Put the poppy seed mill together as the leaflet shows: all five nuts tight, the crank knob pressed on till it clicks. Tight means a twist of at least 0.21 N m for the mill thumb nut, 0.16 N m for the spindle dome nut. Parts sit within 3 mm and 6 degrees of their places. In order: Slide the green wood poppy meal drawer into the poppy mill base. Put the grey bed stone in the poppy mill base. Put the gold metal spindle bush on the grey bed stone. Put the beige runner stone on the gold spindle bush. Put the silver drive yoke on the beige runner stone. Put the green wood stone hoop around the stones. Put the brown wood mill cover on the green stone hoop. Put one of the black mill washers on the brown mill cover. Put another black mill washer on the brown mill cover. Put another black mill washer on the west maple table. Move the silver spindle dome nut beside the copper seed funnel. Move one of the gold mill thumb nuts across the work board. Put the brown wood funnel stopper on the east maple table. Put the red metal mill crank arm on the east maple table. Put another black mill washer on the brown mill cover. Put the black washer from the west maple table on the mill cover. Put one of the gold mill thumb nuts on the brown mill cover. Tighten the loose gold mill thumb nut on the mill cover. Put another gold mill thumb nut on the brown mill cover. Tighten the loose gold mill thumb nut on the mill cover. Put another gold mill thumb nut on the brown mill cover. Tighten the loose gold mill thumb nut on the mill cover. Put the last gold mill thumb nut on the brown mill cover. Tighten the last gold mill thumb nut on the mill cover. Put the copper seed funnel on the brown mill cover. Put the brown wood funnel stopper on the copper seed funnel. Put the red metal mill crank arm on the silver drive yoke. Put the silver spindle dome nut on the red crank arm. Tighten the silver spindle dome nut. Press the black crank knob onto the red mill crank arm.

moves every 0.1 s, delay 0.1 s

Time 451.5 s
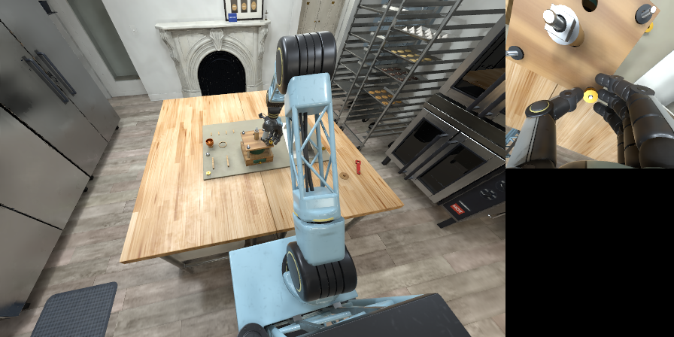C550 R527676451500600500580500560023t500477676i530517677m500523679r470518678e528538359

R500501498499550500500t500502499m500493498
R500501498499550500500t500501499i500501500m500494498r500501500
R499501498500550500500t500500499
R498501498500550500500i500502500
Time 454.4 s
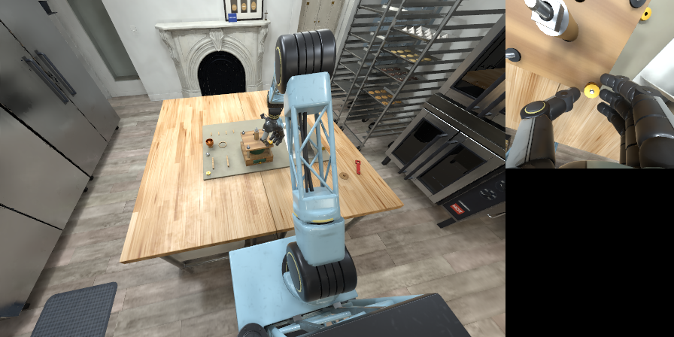C550 R528676449500600500575500566034t500471675i530526678m500528678r470526678e527537358

R504500503500452500500
R502500503500451500500
R501500504500451500500
R501500504500452501500
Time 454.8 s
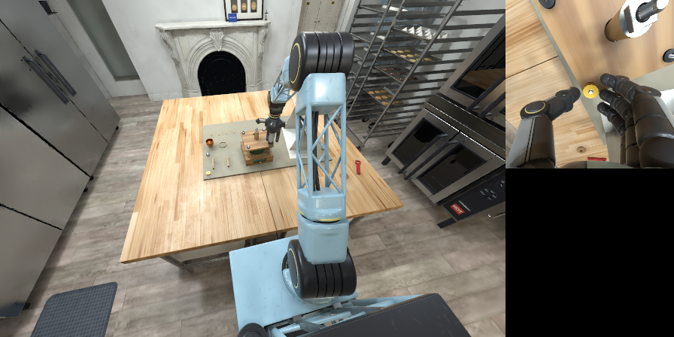C550 R529676450501600500513500599034t500471675i530526678m500528678r470527678e537537359

R500500504500452501500
R500500504500451500500
R498499503500451500500
R498500502500451500500
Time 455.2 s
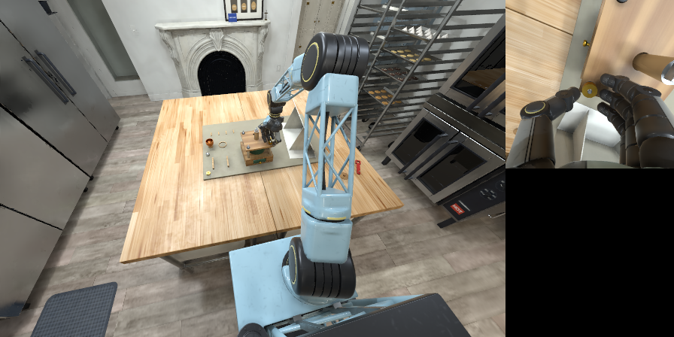C550 R529676452500600500444500583034t500471675i530526678m500528678r470527678e546539361

R498500502500452500500
R497500502500452500500
R496500502500451501500
R496500501500451501500
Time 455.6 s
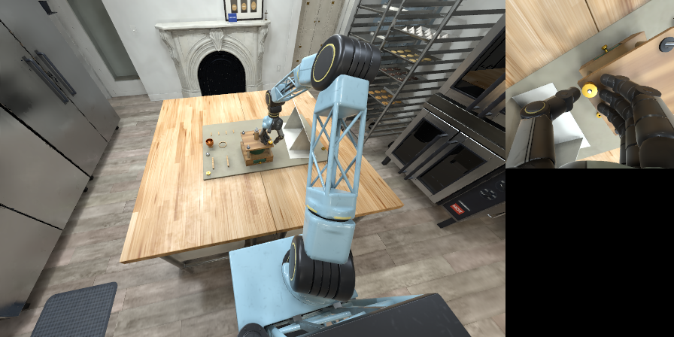C550 R528676452500600500403500525034t500471675i530526678m500528678r470527678e554541362

R497500500501451500500
R497500499501452500500e522507503
R496500498500452500500
R497500498500451500500
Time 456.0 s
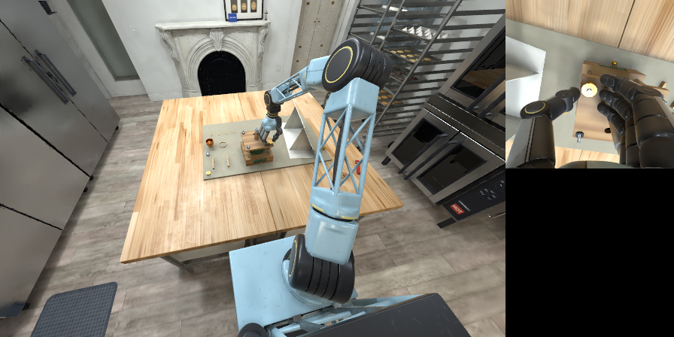C550 R526676452500600500411500455034t500471675i530526678m500528678r470527678e563544363

R497500498500451500500
R497499497500455500500
R499500497500463500500
R500501498500475501500
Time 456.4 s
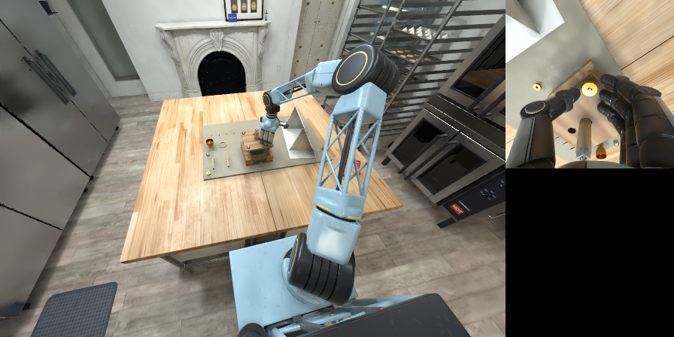C550 R525677451501600500460500408033t500471675i530526678m500528678r470527678e571547364

R499500499500488501500
hold
hold
hold
hold
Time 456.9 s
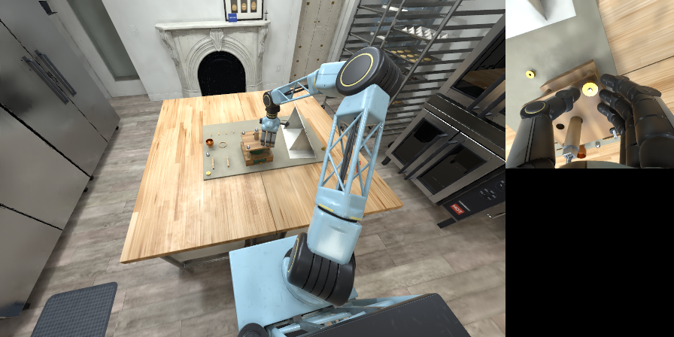C550 R525677451500600500476500403033t500471675i530526678m500528678r470527678e574549365

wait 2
R501500500t500502500i500498500m500496499r500497500
R501500500500501500500t500504500i500496500m500494499r500496500
R501500500m500495500r500496500
Rt500504500i500496500m500496500r500496500
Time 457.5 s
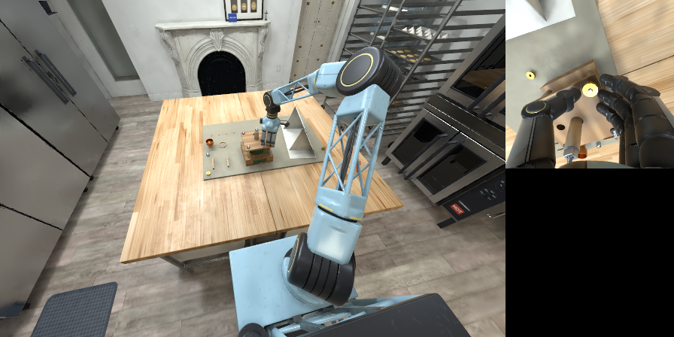C550 R525677451500600500475500403027t500473675i530524678m500523678r470524678e574549364

R500500500500501500500t500504500i500496500m500496500r500496500
Ri500496500m500499500r500496500
Rt500504500i500496500m500501500r500496500
Rt500499500i500496500m500501500r500496500
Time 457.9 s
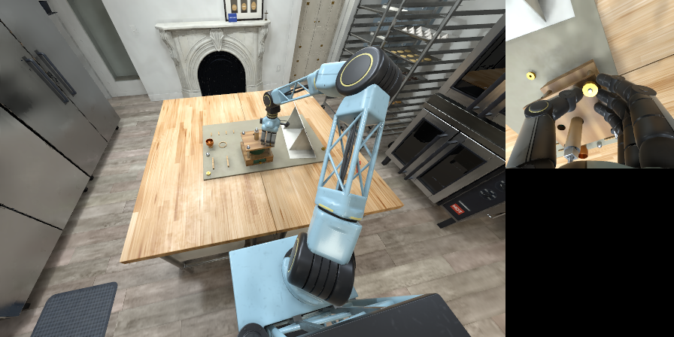C550 R525677451500600500474500403022t500477675i530519678m500522678r470519678e574549364

R501500500500501500500i500496500r500496500
Ri500496500r500496500
R500500500500502500500i500496500r500495500
R500500500500504500500i500496500r500495500
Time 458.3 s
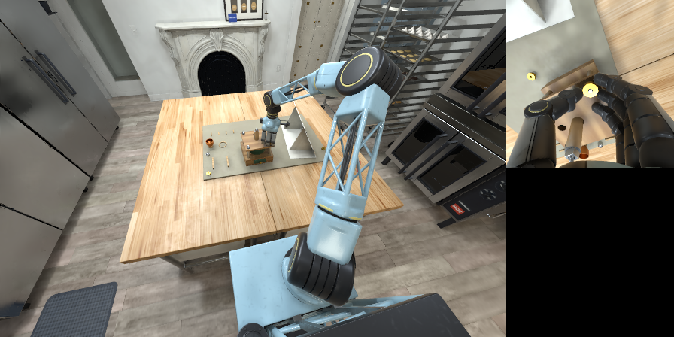C550 R525677451500600500473500404024t500476675i530515678m500523678r470515678e574549365

R500500501500509500500i500496500r500495500
R500499501500516500500i500496500r500495500
R501499502500529500500i500496500r500496500
R502500502500541500500i500499500m500499500r500499500
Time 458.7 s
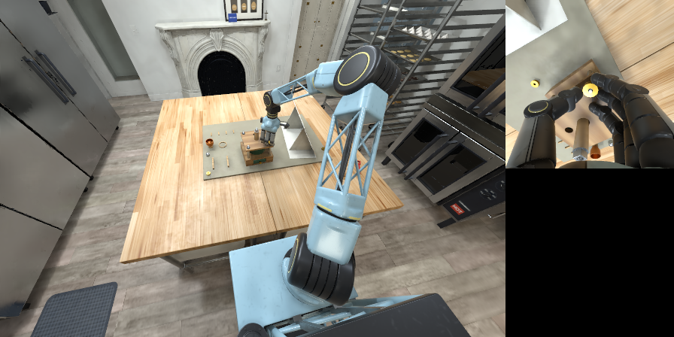C550 R525677452500600500455500411024t500475675i530510678m500523678r470509678e572548364

R502500502500547500500t500512496i500495498m500493498r500495497
R503500502499548500500t500522491i500490495m500487496r500490495
R504499502499548500500t500527487i500488494m500484494r500487493e482494498
R503499500500549499500t500525489m500483494r500491496e482494497
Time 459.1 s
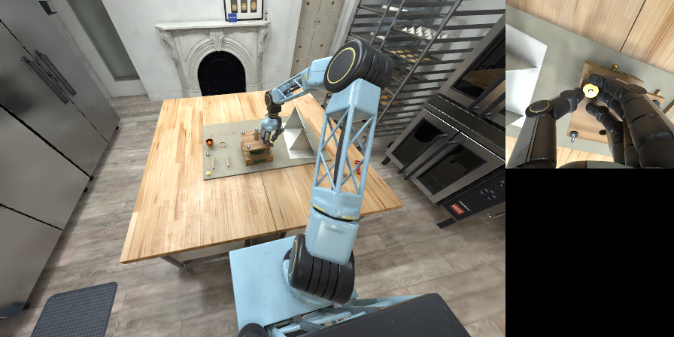C550 R527677453499600500409499459018t500480674i530505676m500522678r470501674e564544363

R502499499500550499500i500492497m500481493r500495498
R502499499500550500500i500493498m500480493
R502499498500550500500i500494498
R501499498500551500500
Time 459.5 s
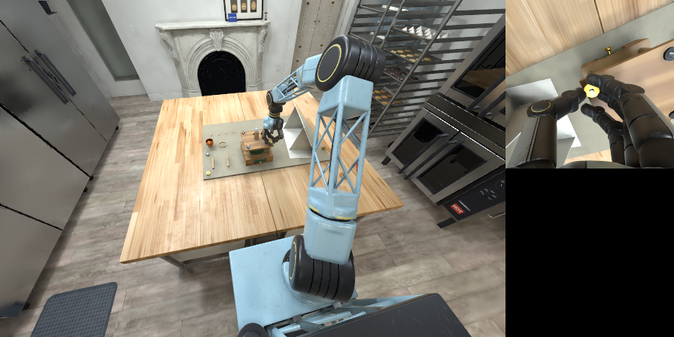C550 R529677452500600500405499531017t500482674i530503675m500522678r470494671e557542362

R500499498499551500500t500523489i500493497m500479492r500499500
R500499498499550499500
R499499497500550499500
R499499497500550499500
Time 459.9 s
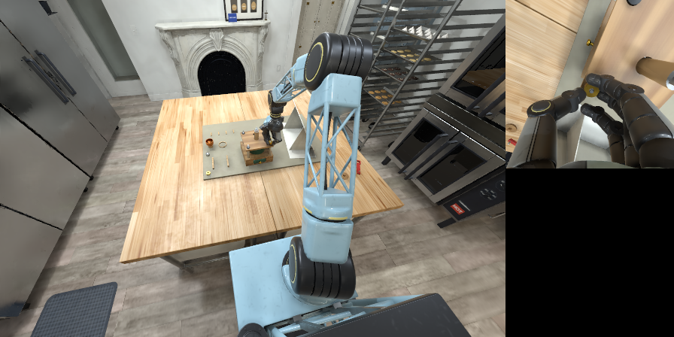C550 R530677451500600500452500588017t500482674i530502675m500522678r470494671e548539361

R498499498500549500500
R498499498500548500500i500495498
R497499498500548500500
R497499498500547500500
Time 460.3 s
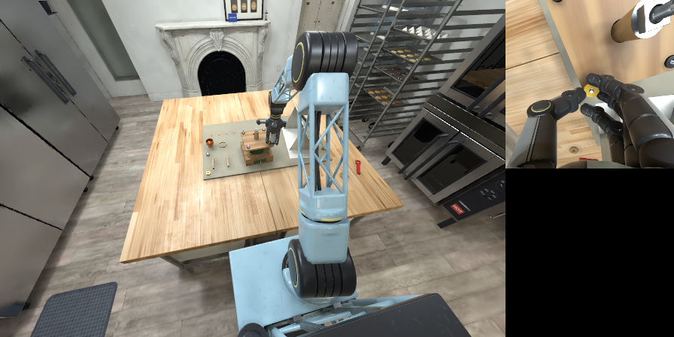C550 R530677449500600500522500598017t500482674i530502675m500522678r470493671e538537359

R497499499499541500500
R498499500499532500500
R499499501500519500500
hold
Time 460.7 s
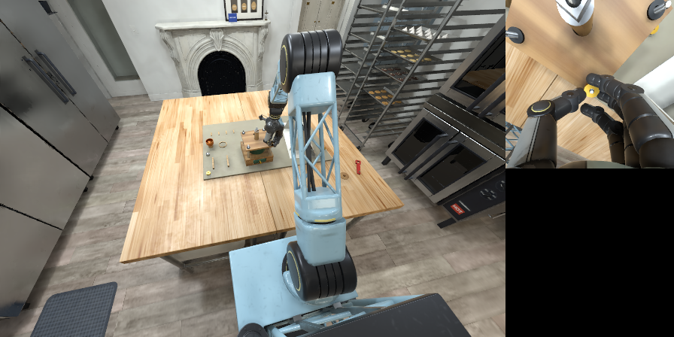C550 R529677448500600500570500572017t500482674i530502675m500522678r470493671e530537358

hold
hold
Rm500478492
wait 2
R500499501500505500500
R499499501500512500500
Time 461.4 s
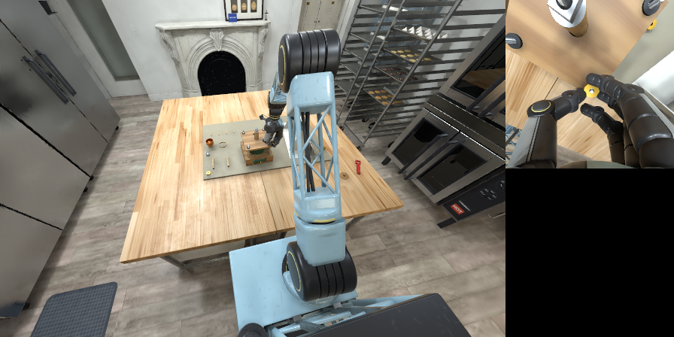C550 R529677448500600500571500570017t500482674i530502675m500522678r470493671e529536358

R499499500500520500500
R498499500499526500500
R498499499499528500500
R498499499500529500500i500496498m500477491
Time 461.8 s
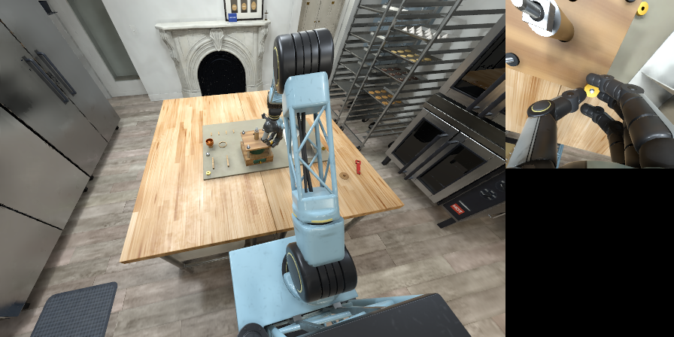C550 R528677448500600500588500548017t500482674i530502675m500523678r470493671e525537357

R498499499500529501500t500520491i500498500r500501501
R499499499500528501500t500516494i500501501m500480493r500503502
R499499499500524500500
R499499498500518500500t500519491i500501500m500478492r500501500
